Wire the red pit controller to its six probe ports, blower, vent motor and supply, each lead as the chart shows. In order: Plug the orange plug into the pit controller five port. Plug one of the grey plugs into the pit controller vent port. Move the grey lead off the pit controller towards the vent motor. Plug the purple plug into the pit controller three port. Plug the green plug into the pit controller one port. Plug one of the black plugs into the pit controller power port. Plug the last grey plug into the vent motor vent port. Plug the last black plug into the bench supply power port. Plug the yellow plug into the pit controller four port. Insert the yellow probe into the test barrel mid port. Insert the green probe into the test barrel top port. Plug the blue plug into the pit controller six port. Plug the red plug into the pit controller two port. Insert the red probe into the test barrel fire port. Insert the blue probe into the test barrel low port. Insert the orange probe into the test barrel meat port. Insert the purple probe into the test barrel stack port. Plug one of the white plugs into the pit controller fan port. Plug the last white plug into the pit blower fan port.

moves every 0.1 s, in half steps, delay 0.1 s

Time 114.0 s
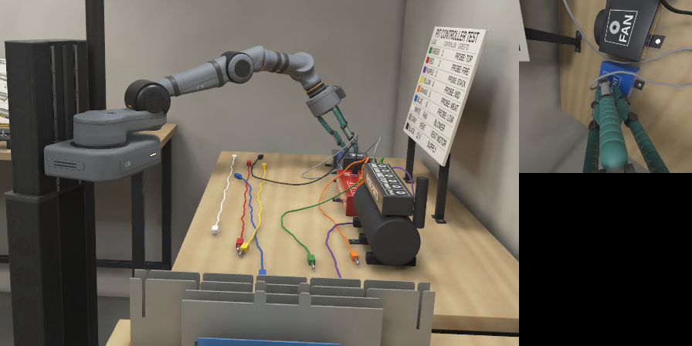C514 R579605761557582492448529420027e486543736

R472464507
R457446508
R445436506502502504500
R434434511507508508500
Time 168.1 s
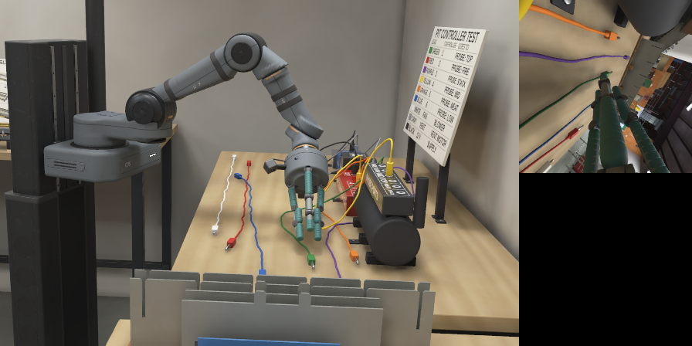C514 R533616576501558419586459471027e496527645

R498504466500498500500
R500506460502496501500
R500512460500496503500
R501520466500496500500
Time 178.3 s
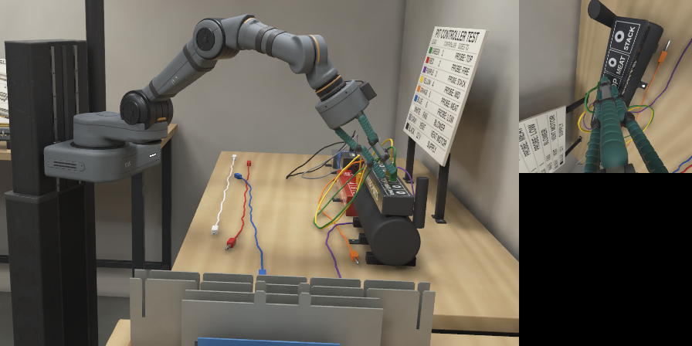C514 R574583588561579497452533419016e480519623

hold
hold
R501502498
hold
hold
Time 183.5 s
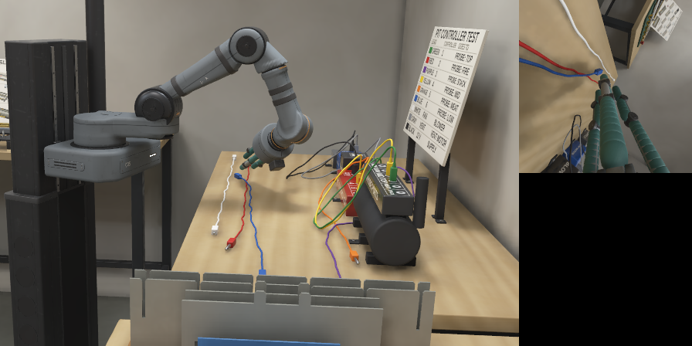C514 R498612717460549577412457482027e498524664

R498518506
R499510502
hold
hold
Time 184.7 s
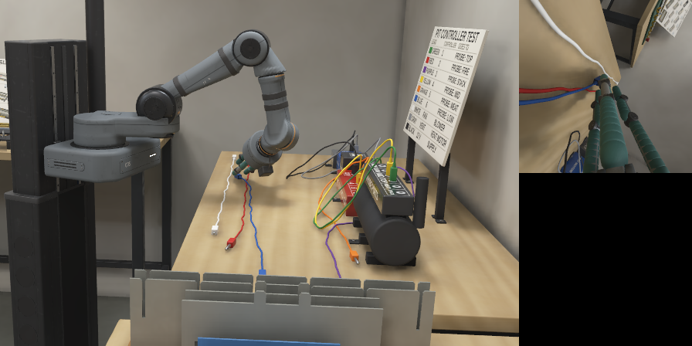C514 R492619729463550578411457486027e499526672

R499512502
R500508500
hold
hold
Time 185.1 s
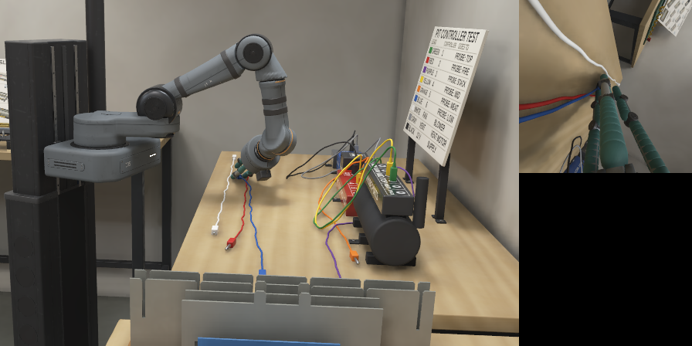C514 R491622730463550578411456486027e501529673

R500504500498500499490
R500504500498500499490
R502502501498500499474
R502500501500500500500
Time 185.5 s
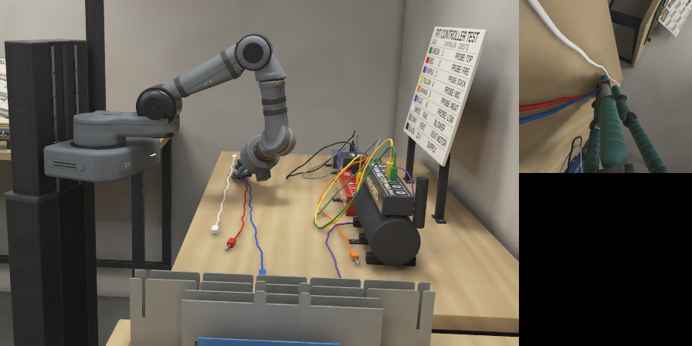C514 R491622730463550578411457486019e501528673

hold
hold
hold
hold
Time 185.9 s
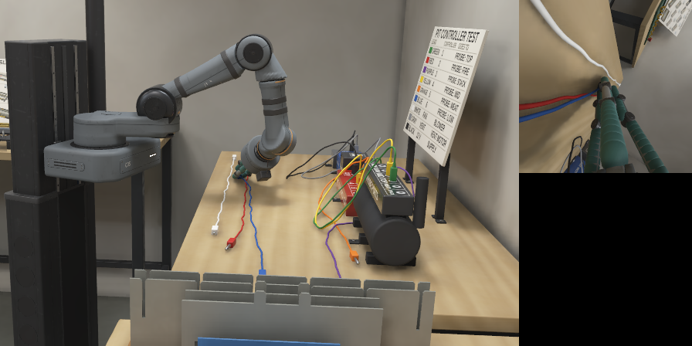C514 R491622730463550578411457486016e501528673

hold
hold
R504482491
R510464480498498499500
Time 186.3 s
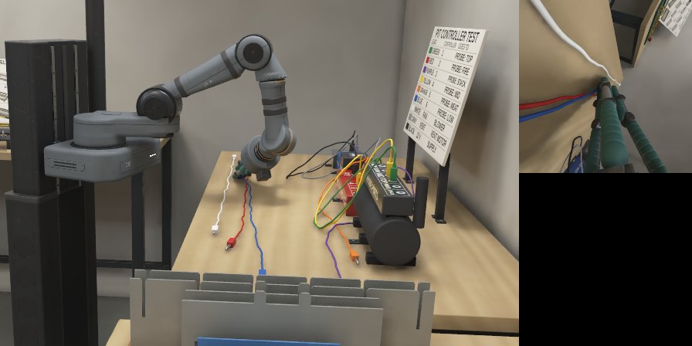C514 R491622730463550578411457486016e501528673

R518452469496494492500
R526448459496488485500
R531454456493482480500
R530462457491480476500
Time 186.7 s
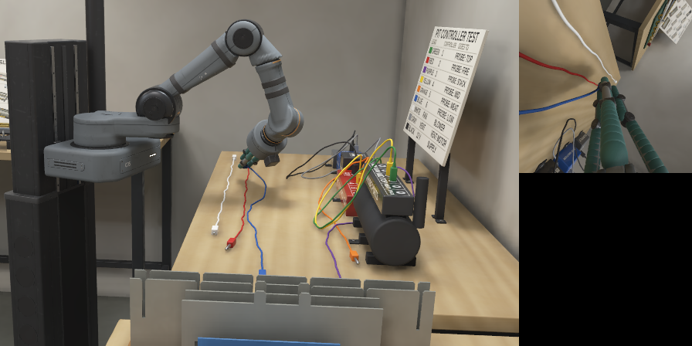C514 R496611722463556574408464482016e494520670

R527468460490480473500
R526472462490480473500
R526472462489478474500
R527472460489478474500
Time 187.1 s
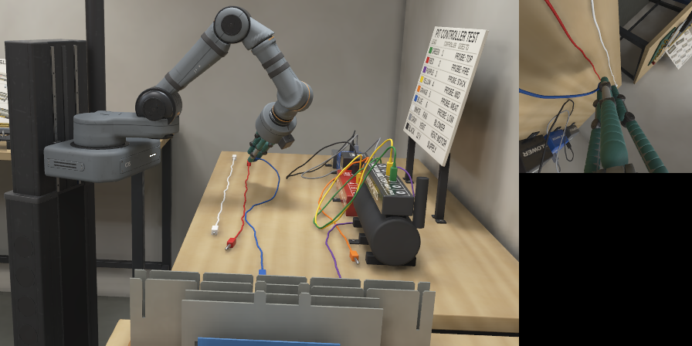C514 R503604713466569564407482469016e487512669

R528472459490480473500
R530472457490480473500
R531474456489480472500
R532474457489480472500
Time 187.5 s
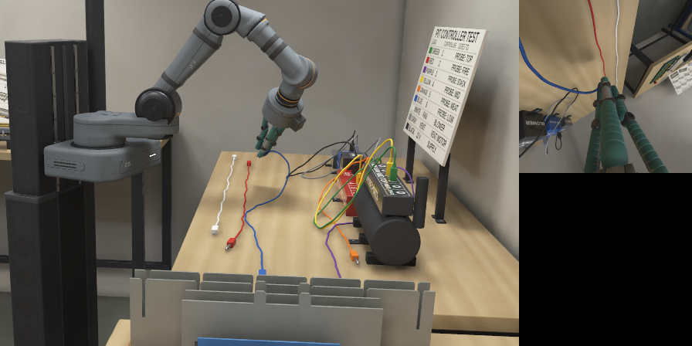C514 R509598704472580553411499455016e481507669

R532474457490478473500
R534474455489478474500
R534474455489480474500
R535474456490480473500
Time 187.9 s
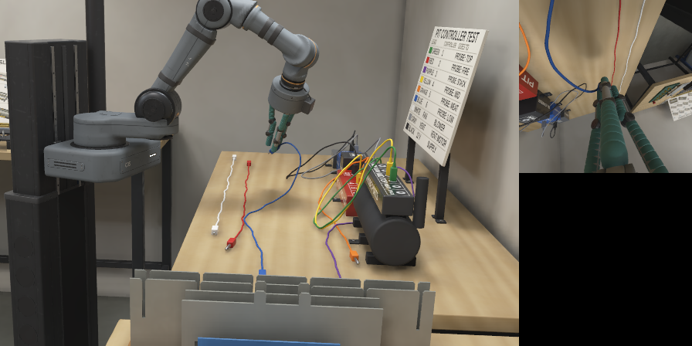C514 R517592694483589542420513441016e476504667

R535474456489480472500
R536476455489480472500
R536478455490480473500
R538480456490480473500
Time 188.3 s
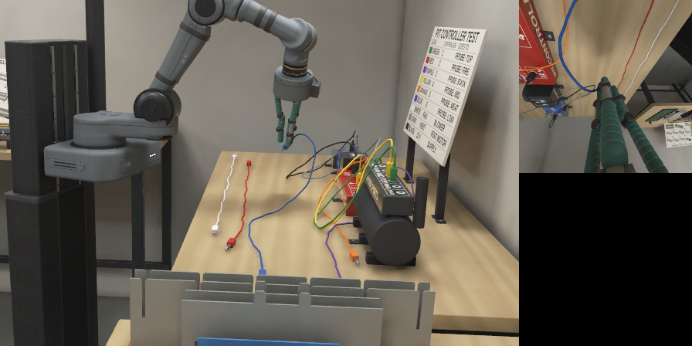C514 R525586684496594534435523428016e471501666

R538482456489480472500
R538484459489478472500
R538484459489478472500
R540486457489480472500
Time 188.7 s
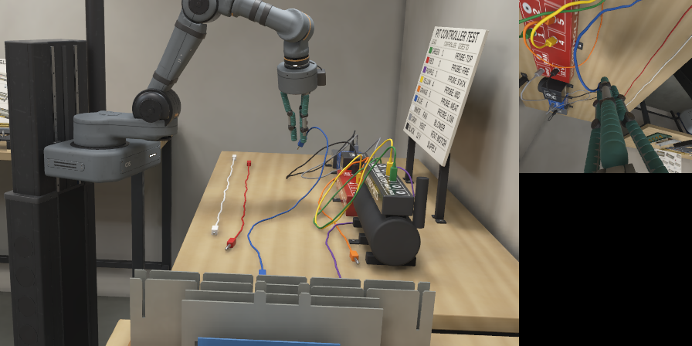C514 R534582675512595527454530416016e468500663

R540490460490480473500
R540494460490480473500
R542496461489480472500
R544498461489480472500
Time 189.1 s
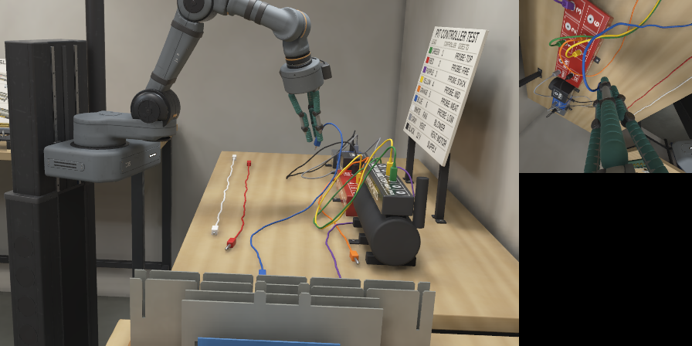C514 R543580666528593523474531408016e466499660

R552504457490480473500
R562514451492482474500
R571530448493486480500
R574544451495492486500
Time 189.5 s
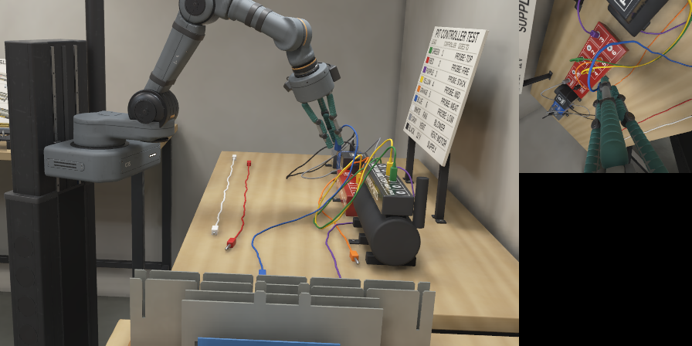C514 R555583656542588522494527404016e468501654

R564552465
R547554478
R531548488
R518540496
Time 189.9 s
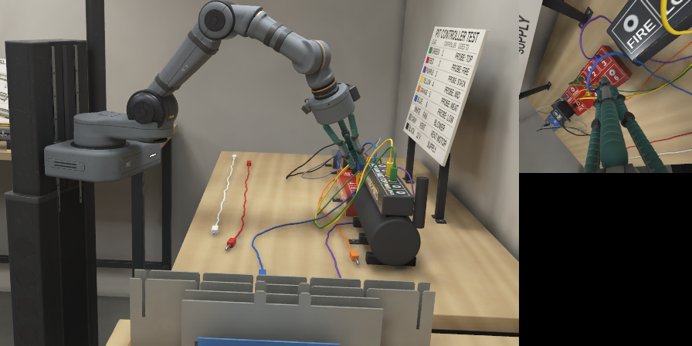C514 R568594649545587522497526404016e480509648

R510530500
R504520501
R502510501
hold
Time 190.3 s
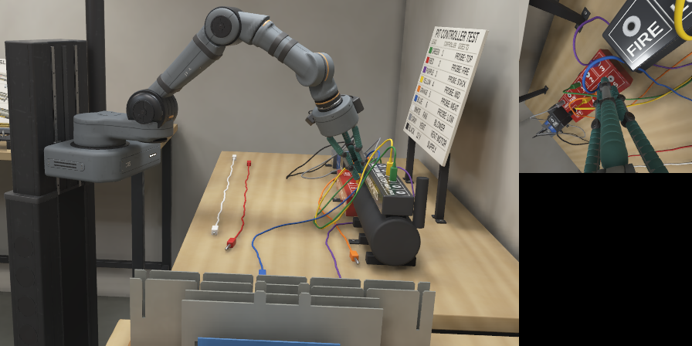C514 R570600649545586522497526404016e484512647

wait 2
R500502500
R500506500
R500508500
R500508500
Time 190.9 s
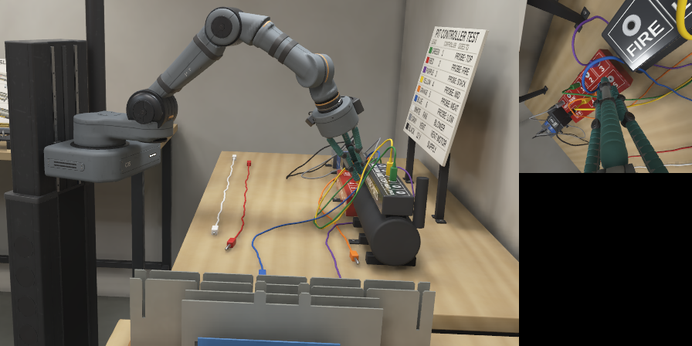C514 R570600649545586522497526404016e484513647

R500508500
R500508500
R500508500
R500508500
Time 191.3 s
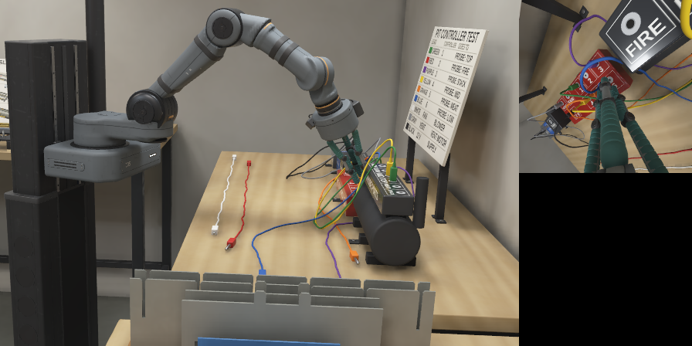C514 R570602649545586522497526404016e485513647

R498508499
R498508499
R500506500
R502506501
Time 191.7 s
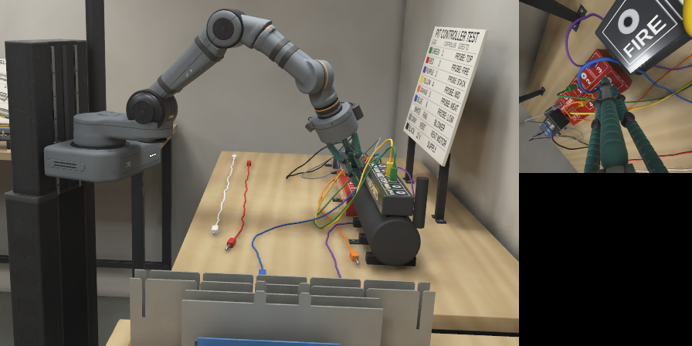C514 R570604649545586522497526404016e485514646

R500508500
R499508502
R499508502
hold
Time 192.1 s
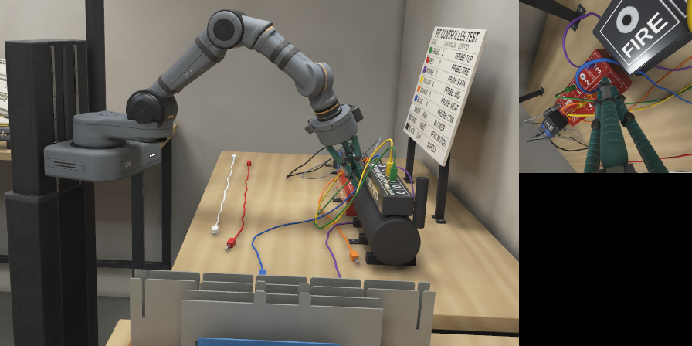C514 R570605649546586522497526404016e485514646

R499506502
R499506502
R499508502
hold
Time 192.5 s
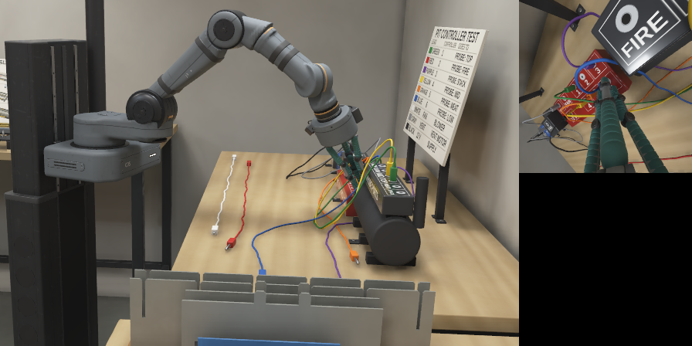C514 R570606649546586522497526404016e486514646

hold
R499506502
R499508502
hold
R500508503
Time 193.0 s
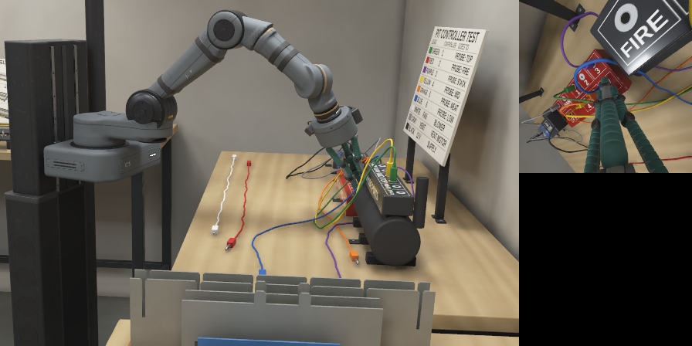C514 R570606649546586522497526404016e486514646

hold
R500510500
hold
hold
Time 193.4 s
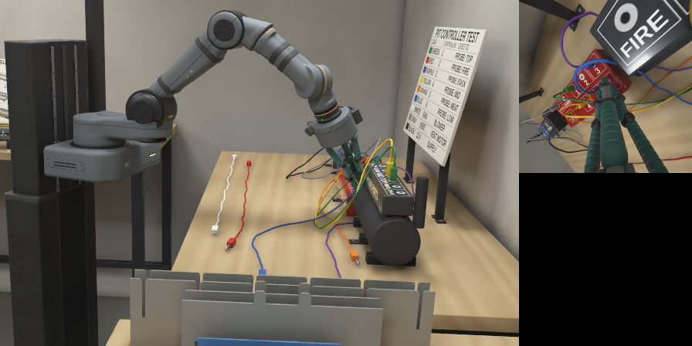C514 R570606649546586522497526404016e486515646

hold
hold
R499512502500500500500
R500514500
R502514501
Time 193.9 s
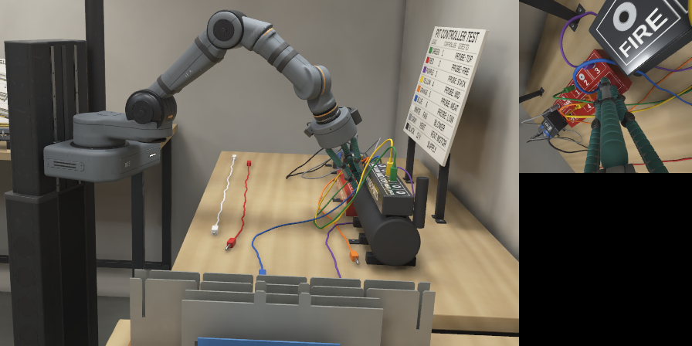C514 R570607649547585522497527404016e486514646

R502516501
R502518501500500500500
R502518501
R502518501
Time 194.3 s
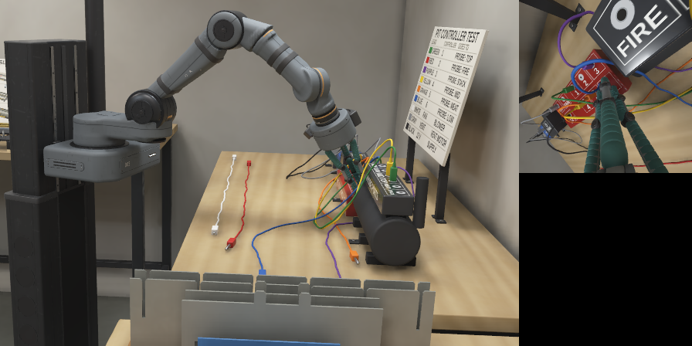C514 R570608649548585522497527404016e486515645

R502522501502498501500
R502524501
R502524501500500503500
R502526501499500502500
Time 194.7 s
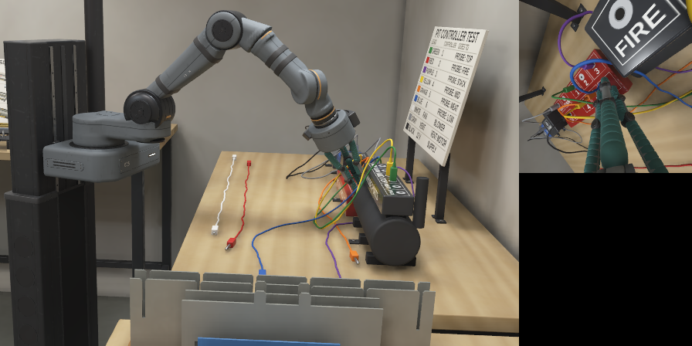C514 R570608649549584524498528404016e486515644

R500528503500500500500
hold
R500526503500498503500
R500528503502498501500
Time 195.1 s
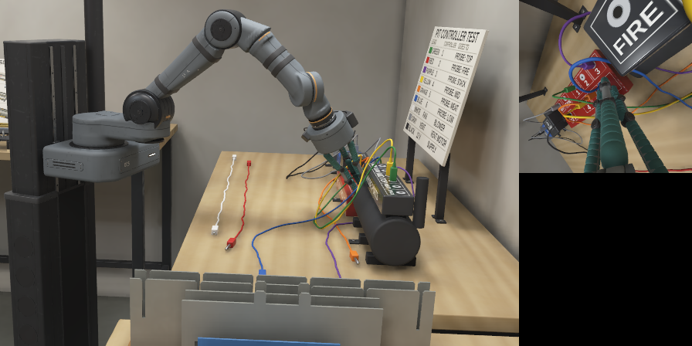C514 R570608649552582524499529404016e485514644

R506504499499500502500
hold
hold
hold
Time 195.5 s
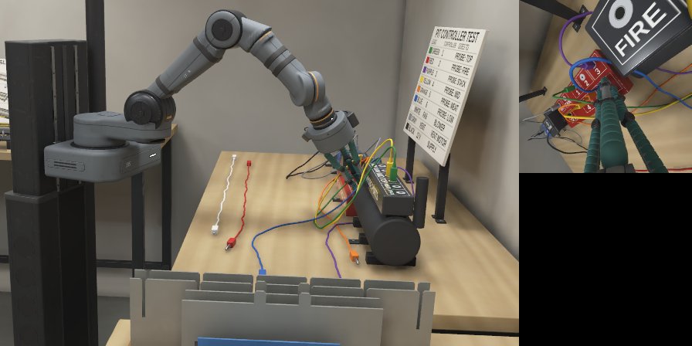C514 R570608649551582524499528404016e484514644

hold
R501502498
hold
hold
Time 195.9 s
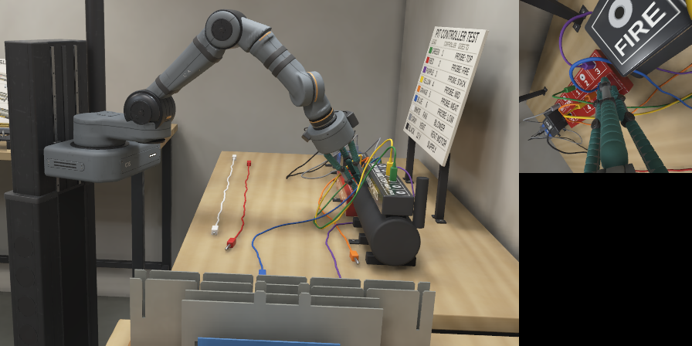C514 R570608649551582524499528404016e484514644

hold
R500500500
hold
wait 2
R500500500500500500511
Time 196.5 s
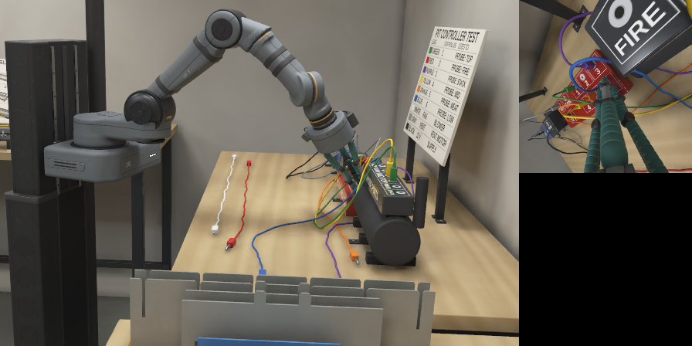C514 R570608649552582524499528404016e484514644

hold
hold
hold
R498500499
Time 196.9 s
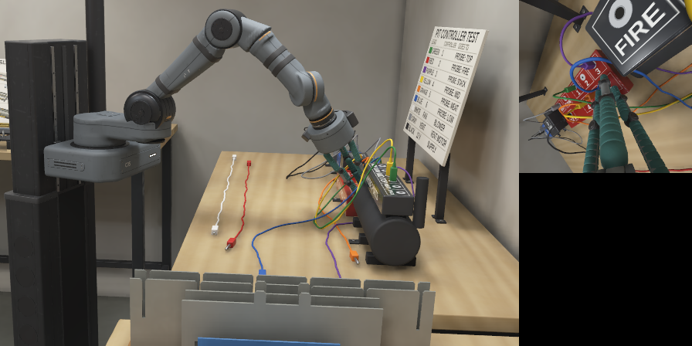C514 R570608649552582524499528404027e484514644

R488488499
R477472500
R460456513
R447446528502502501500
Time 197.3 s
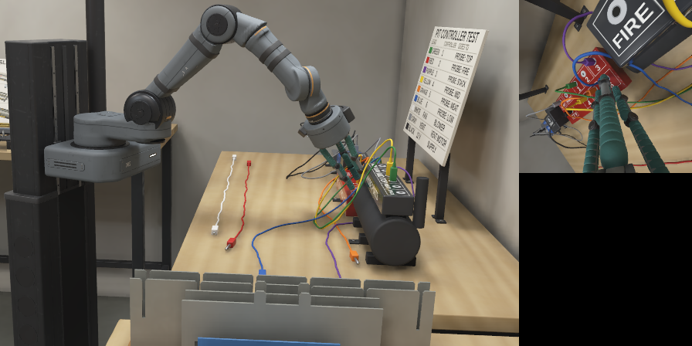C514 R567603649552582524499528404027e481511644

R438446546505506506500
R434454561508510513500
R438464566512516521500
R445474564515520526500
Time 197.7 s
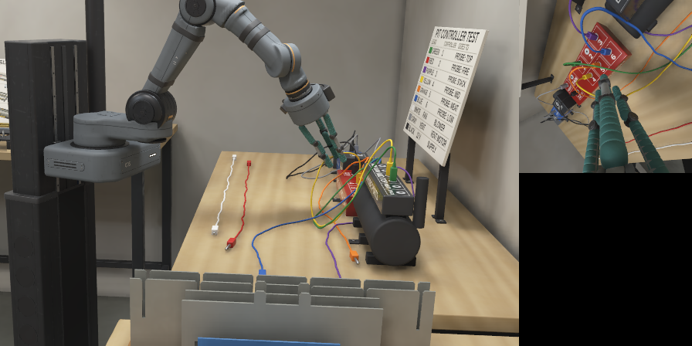C514 R553592659548584524492532406027e468501651

R454484555517522528500
R462490551518522526500
R464492551518522526500
R464492551517522528500
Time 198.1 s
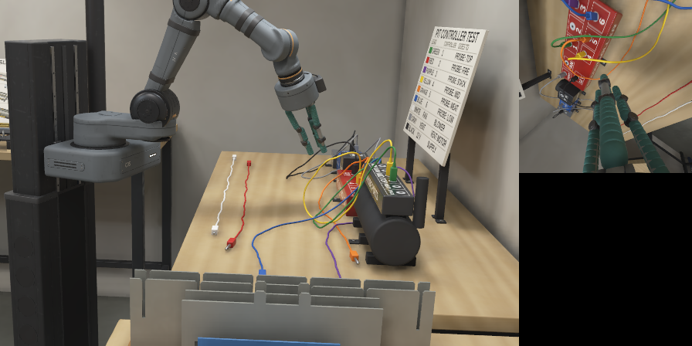C514 R543588671536589528469540414027e463498659

R466494552517522528500
R469498552516522525500
R469500552516522525500
R468500553516520525500
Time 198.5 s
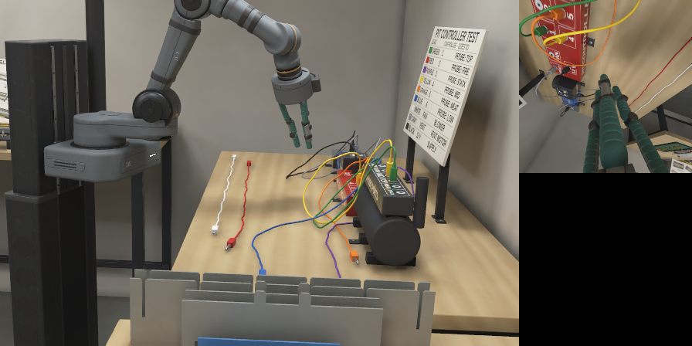C514 R535587683523591534447541426027e463498664

R468502553516520525500
R469504554518522526500
R471506556518522526500
R471506556516522525500
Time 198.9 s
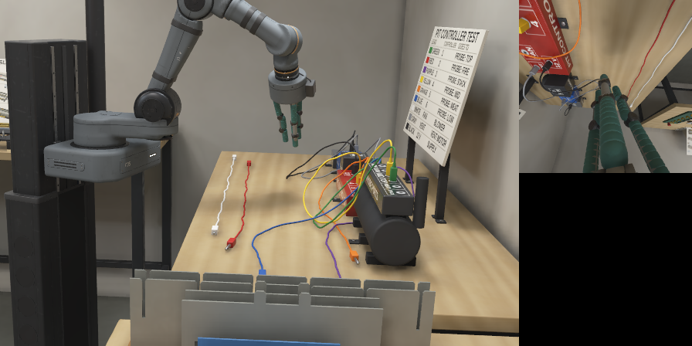C514 R528588695512590542428537442027e464498667

R471506556516522525500
R471508556516522525500
R474510555516522525500
R474512555516522525500
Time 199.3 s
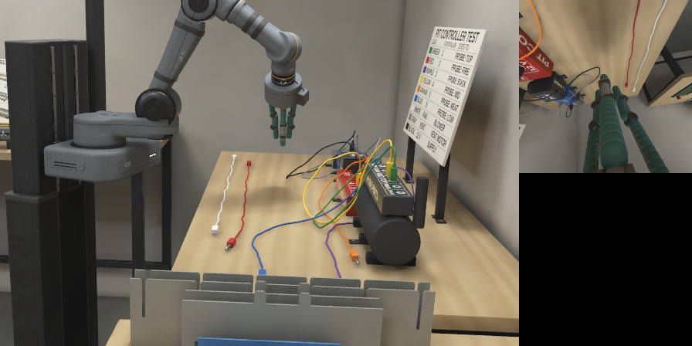C514 R521589707503586552413527459027e466499670

R474512555518522523500
R475512556518522523500
R476512555516520525500
R476514555516520525500
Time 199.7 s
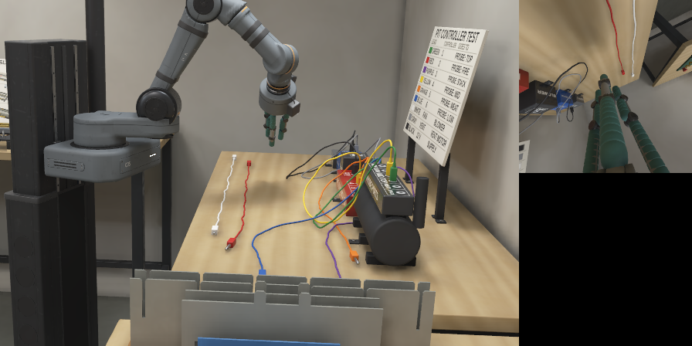C514 R515592719497578562403514478027e468500673

R478514553516522525500
R479514552516522525500
R479516552518522523500
R480516550518522523500
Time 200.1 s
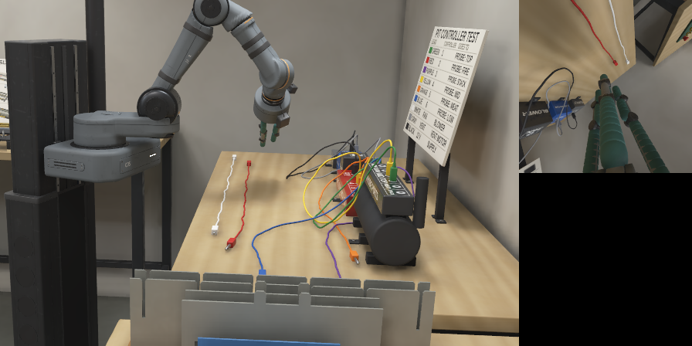C514 R510595731494569572400496495027e472502677

R481514548516522525500
R482516547516522525500
R484518548516522525500
R483520550516522525500
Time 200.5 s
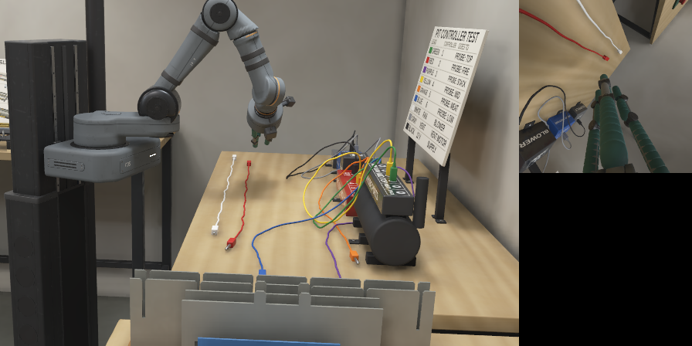C514 R506599742495558581403476511027e478505680

R480524557516522525500
R479532564516520522500
R480540563511514516500
R482546554504508508500
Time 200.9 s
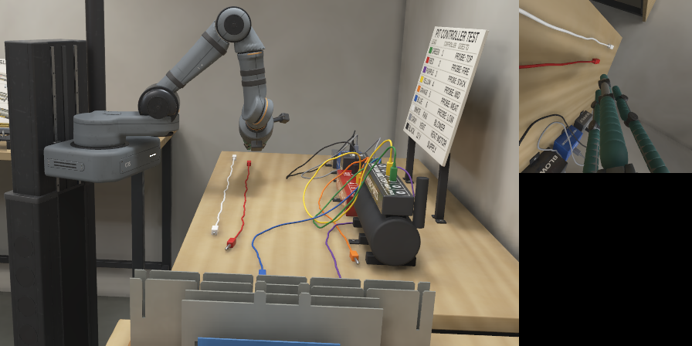C514 R501605755498548588412458521027e486512687

R487544538
R492538521
R498528509
R500518503
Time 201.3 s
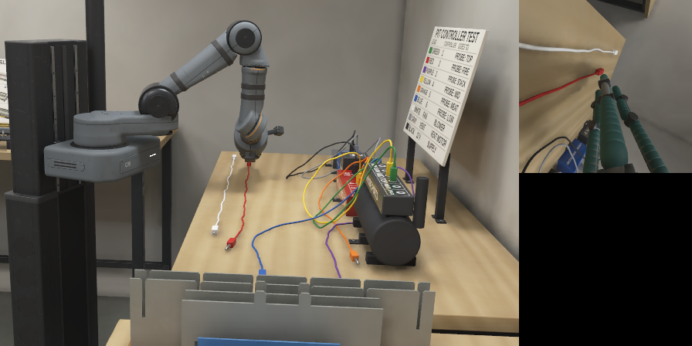C514 R499615762499547588413455523027e492520695

R499510502
hold
R500500500
hold
R500500503
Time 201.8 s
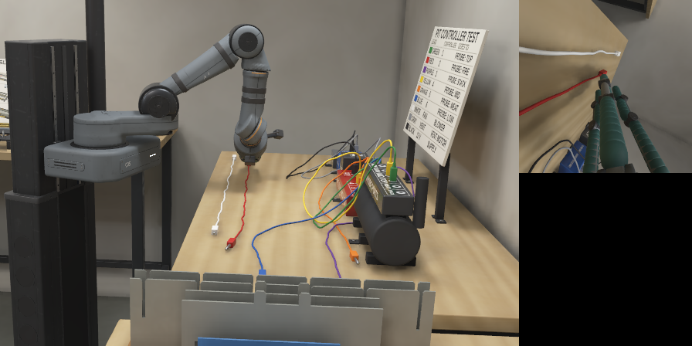C514 R499616763499547588413456523027e494523696

R499500512
R497500520
R496502532500502500500
R497504540
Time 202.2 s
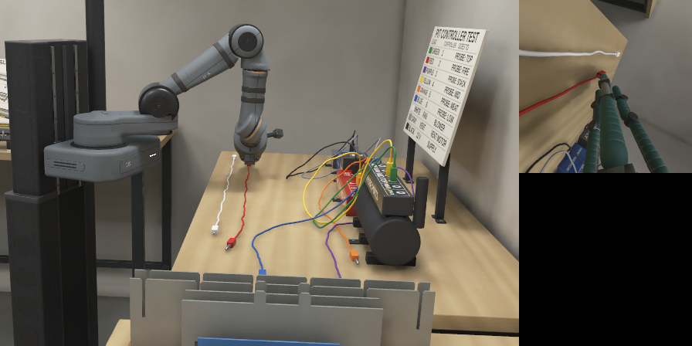C514 R498616766499547588413456523027e494523698

R499512542500502500500
R498520536500504500500
R499522522
R500518510
